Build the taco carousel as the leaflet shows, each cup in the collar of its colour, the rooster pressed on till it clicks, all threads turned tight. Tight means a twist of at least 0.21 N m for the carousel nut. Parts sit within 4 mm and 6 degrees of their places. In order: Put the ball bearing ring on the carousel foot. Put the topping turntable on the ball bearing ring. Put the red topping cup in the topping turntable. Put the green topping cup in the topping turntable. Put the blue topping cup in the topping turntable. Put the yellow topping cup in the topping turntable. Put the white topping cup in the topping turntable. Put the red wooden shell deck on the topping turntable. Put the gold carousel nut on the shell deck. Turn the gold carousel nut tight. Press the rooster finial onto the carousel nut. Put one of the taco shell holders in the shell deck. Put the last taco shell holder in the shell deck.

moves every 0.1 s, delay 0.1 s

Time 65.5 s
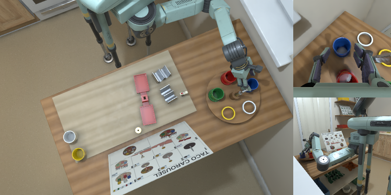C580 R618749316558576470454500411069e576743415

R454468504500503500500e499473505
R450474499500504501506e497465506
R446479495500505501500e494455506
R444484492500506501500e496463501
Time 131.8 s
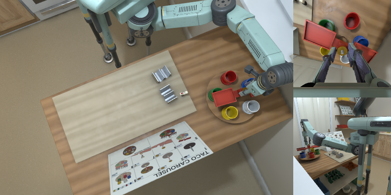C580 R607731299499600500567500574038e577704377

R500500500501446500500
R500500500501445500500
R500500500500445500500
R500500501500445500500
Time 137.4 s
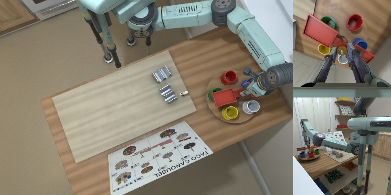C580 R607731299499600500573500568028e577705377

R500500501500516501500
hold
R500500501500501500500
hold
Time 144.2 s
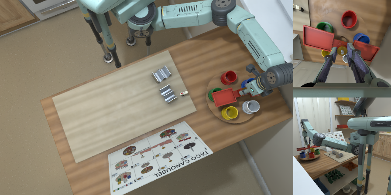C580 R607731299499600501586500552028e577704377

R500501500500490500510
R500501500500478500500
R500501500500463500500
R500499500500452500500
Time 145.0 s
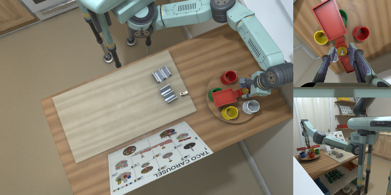C580 R607731299499600500505500600038e576700378

R500500500501445500500
R500500499501444500500
R500500499500444500500
R500499501500445500500
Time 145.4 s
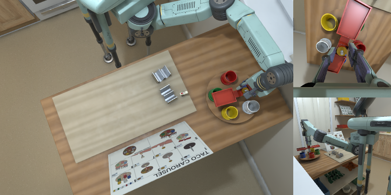C580 R607731299499600501432499573038e574697379

R500499501500446500500
R500500500500446500500
R500501500500446500500e499498500
R500500500501445500500
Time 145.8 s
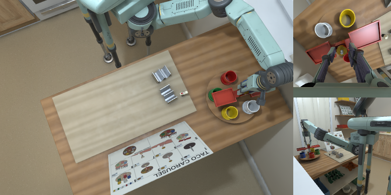C580 R607731299499600500400499502038e572693380

R501500500501446500500e501502499
R500499500501444499500
R500500500500446500500e500499501
R500500500500446500500e501502500
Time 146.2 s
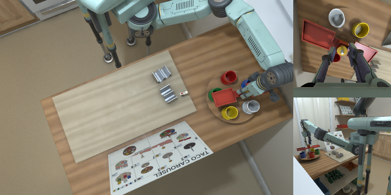C580 R607731299499600500435500424038e572692379

R500500500500445500500
R500500500501444500500e500501499
R500499500501445500500e501502499
R500501500501445500500
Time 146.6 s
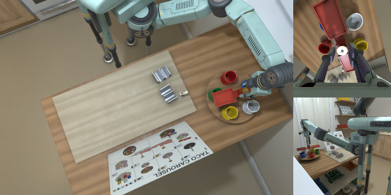C580 R607731300499600500509500400038e572693379

R500501500500445500500e501501500
R499500500500445500500
R500500500501446500500e501503500
R500499500501447500500e502503499
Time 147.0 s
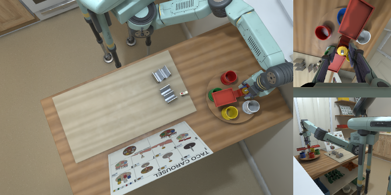C580 R607731300499600500577501436038e572692379

R500500500500456500500
R500500500500471500480
R500500500500495500500
R500500500500516500500
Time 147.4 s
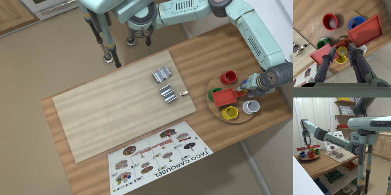C580 R607731300499600500597501475036e572692379

R500501500500536500500
R500500500500548500500
R500500500500554500500
R500500500499557500500
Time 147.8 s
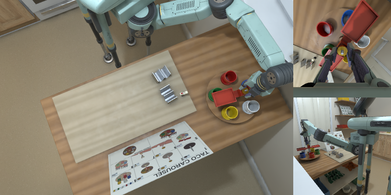C580 R607731299500600501562501422028e574696379

R500500500499557500500
R500500500499556500500
R499500500499556500500
R499500500499557500500
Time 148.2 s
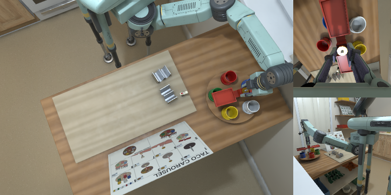C580 R607731299500600501496501400028e575698379

R499500500499556501500
R499501500499556501500
R499501500499557501500
R499501500500557501500e500501500
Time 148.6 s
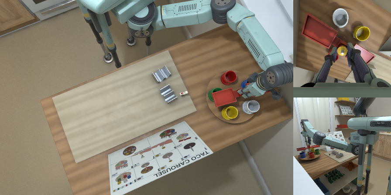C580 R607731299500600500425500434028e576702378

R499501500500557501500
R499501500500555501500
R499501501500556501500e501504500
R499501501500557501500e499497502
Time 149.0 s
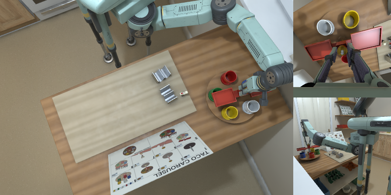C580 R607731299500600500400500509028e577703378

R499501501500556501500
R499501501500556501500
R499501501500557501500e500500500
R499501501500555501500e498495501
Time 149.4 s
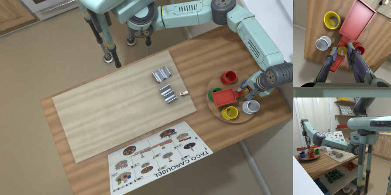C580 R607731299500600500438500578028e577704378

R499500501500545501500
R500500501500532501500
R500500501500524500500
R499500501500520500500
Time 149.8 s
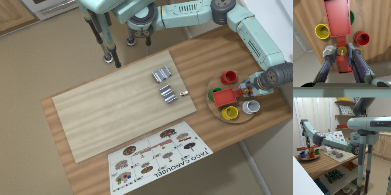C580 R607731299499600500494500600028e577703378

R499500501500516500500
R499500501501513500500
R500500501501508500500
R500500501
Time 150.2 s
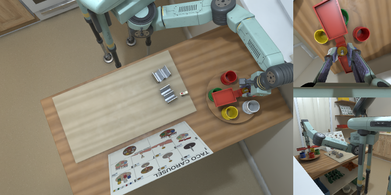C580 R607731299500600500511500599028e577704378

hold
hold
R500500501500500500510
hold
hold
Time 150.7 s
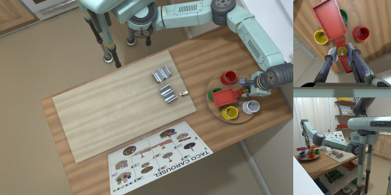C580 R607731299499600500513500599028e577704377

hold
hold
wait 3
R495496500
R489492502
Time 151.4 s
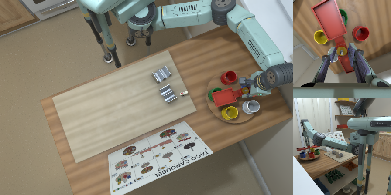C580 R607731300499600500513500599038e577704378

R482490506
R476490510500499500500
R465491513497496498500
R454494514495493495500
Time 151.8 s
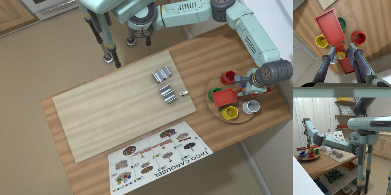C580 R600728302500600500512500599038e576702381

R449499513492491492500
R447504510489491490496
R446510507490490493500
R446516505492490498500
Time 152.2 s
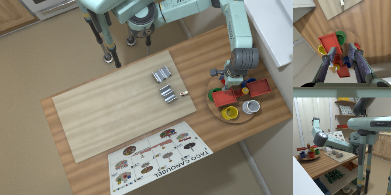C580 R580727307512599490501510599037e574700397

R448523502498490504500
R451529499503490509500
R457536495508490512500
R463541493510491512500
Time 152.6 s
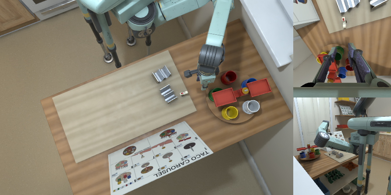C580 R558736308512598487487515598034e573700400

R473542491508492509500
R481540490505493506500e505506479
R491529492
R496518495501499501500
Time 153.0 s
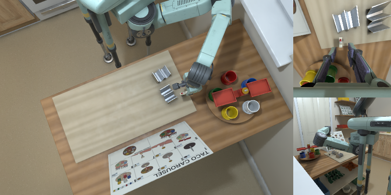C580 R546755304500600500473500596034e576702389

R499509497
hold
hold
hold
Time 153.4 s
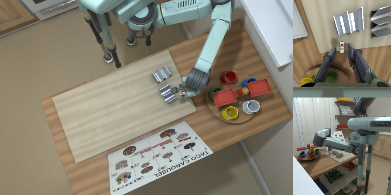C580 R545758303500600500473500596034e576703388

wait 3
R500506500
R499513500
R499521500
R500524500
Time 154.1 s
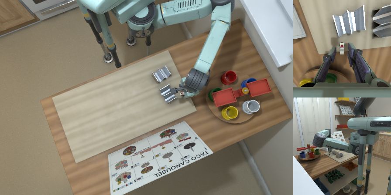C580 R545763303500600500473500596034e577705387

R501521500
R500513500500500500466
R500506500
R500503500
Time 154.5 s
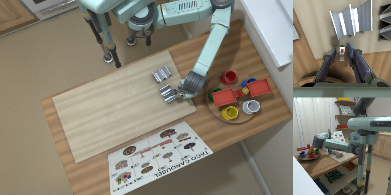C580 R545769303500600500473500596031e578707387

hold
hold
hold
hold
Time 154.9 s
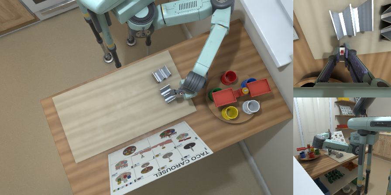C580 R545770303500600500473500596011e578708387

hold
R500494500
R500486501
R502473502499500499500
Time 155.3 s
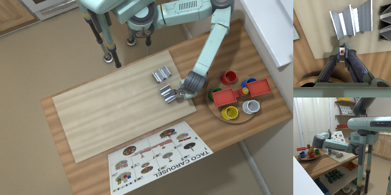C580 R545767303500600500473500596011e578707387

R505462504498501499500
R510453505495501497500
R516449505492500494500
R523450505489499490500
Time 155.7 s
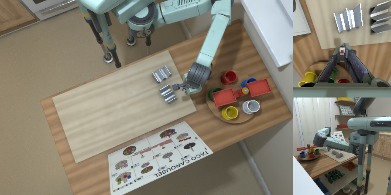C580 R548751305503600495474506596011e576702392

R529452504488500488500
R535456504490500488500
R541459503493500490500
R544466502498499495500
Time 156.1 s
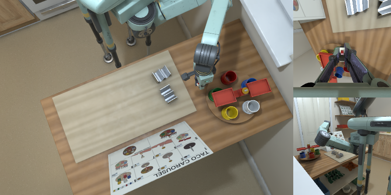C580 R561732307518596480476524594011e572698402

R548470502504499500500
R550476500509500506500
R552480498511500510500
R553487495512500511500
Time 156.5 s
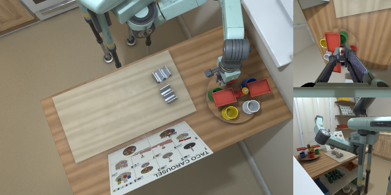C580 R583719307512599489474514596011e571695397

R553493493510500510500
R548500488507500507500
R541506485504500504500
R525508486
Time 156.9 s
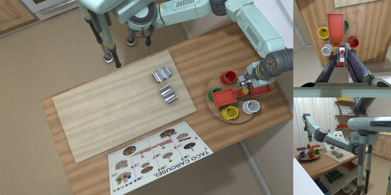C580 R603718303499600499474501596011e573695379

R513508489
R504505493
hold
hold
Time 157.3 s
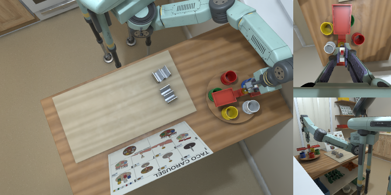C580 R606720300500600500474500596011e573696375

hold
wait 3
R501503500501499500500
R501506499
R501507499501499500500
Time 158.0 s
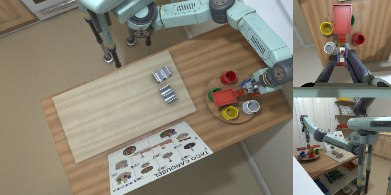C580 R607721299500600500473500596011e574696375

R500505500
R500504500
R500504500
R500503500
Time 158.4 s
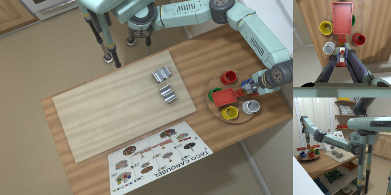C580 R607723299500600501472499596011e574697375

hold
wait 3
R500502500
R500504500
R500505500
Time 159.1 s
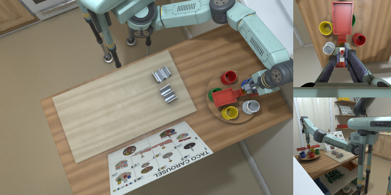C580 R607723299500600501472499596011e574697376

R500506500
R500508500
R500509500
R500509500
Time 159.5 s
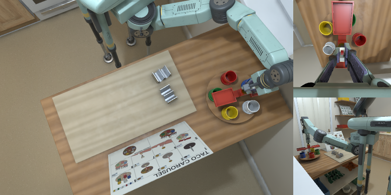C580 R607724299501600500472500596011e575698376

hold
R500506500
R500504500
R500501500
R500499500
hold
